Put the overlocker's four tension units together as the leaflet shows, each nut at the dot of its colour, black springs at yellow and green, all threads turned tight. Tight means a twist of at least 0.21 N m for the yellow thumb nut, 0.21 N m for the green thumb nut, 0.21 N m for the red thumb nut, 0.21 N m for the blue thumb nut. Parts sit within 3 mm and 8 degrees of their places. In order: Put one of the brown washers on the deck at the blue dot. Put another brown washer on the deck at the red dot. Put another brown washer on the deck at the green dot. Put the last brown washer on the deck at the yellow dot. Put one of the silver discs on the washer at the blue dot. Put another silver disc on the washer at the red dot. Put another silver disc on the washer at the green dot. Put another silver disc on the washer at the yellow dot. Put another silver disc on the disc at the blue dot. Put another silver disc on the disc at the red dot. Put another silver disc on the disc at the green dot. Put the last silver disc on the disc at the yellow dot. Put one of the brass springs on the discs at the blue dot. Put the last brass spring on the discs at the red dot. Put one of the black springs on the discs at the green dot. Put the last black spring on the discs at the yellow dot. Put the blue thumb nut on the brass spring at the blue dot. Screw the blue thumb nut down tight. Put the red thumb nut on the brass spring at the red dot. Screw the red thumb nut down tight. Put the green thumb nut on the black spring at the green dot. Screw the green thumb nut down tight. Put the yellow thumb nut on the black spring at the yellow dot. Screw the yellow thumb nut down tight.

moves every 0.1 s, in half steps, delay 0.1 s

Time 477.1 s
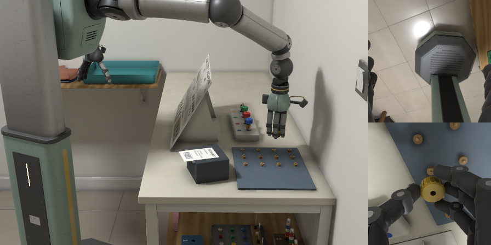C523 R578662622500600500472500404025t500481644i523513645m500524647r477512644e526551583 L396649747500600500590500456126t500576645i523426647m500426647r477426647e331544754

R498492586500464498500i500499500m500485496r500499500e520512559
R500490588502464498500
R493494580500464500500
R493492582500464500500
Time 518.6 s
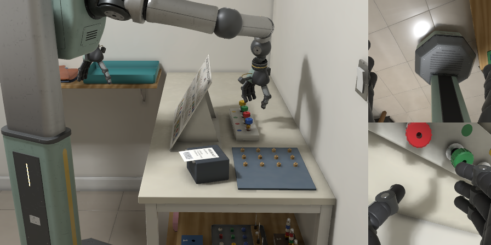C523 R569656681501598518436487575059t500461645i523538646m500538647r477538647e530564608 L396649747500600500590500456126t500576645i523426647m500426647r477426647e331544754

R490492402497414484500
R488490396499418486500
R485490391500434488500
R483492383500452492500
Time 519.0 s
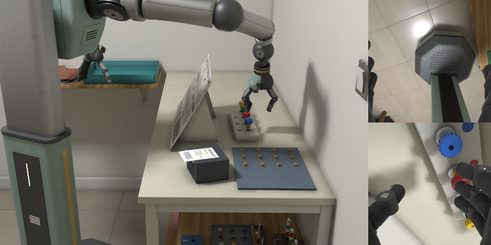C523 R568655660501598518403497522059t500461645i523538646m500538647r477538647e528555590 L396649747500600500590500456126t500576645i523426647m500426647r477426647e331544754

R483492379500474496500
R483490381
R484490395
R486492412
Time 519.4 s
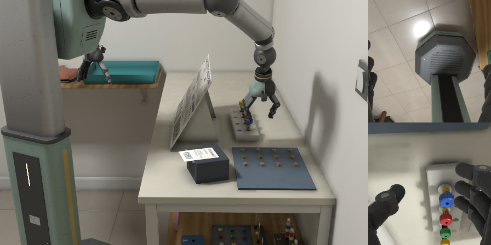C523 R565653634501598518400501500059t500461645i523538646m500538647r477538647e522540575 L396649747500600500590500456126t500576645i523426647m500426647r477426647e331544754

R492494440
R495496464
R497498484
hold
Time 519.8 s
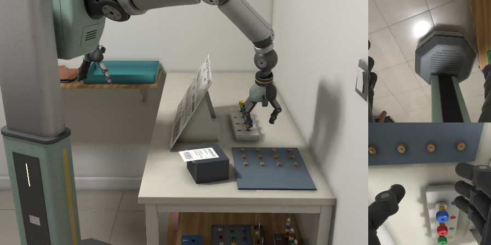C523 R563652620501598518400501500059t500461645i523538646m500538647r477538647e517533569 L396649747500600500590500456126t500576645i523426647m500426647r477426647e331544754

hold
hold
hold
hold
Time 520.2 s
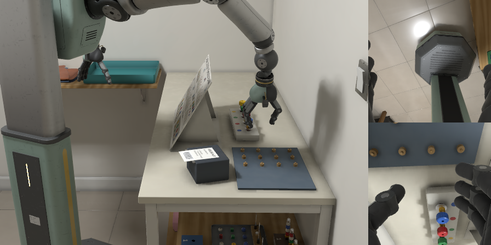C523 R564653620500598518400500500059t500461645i523538646m500538647r477538647e517533569 L396649747500600500590500456126t500576645i523426647m500426647r477426647e331544754

hold
hold
hold
hold
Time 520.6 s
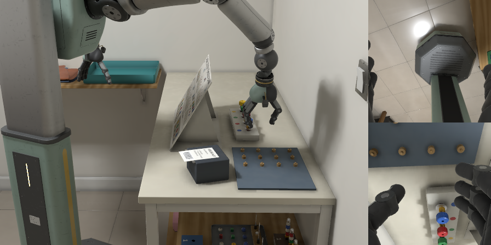C523 R564653620500598518400500500059t500461645i523538646m500538647r477538647e517533569 L396649747500600500590500456126t500576645i523426647m500426647r477426647e331544754

done
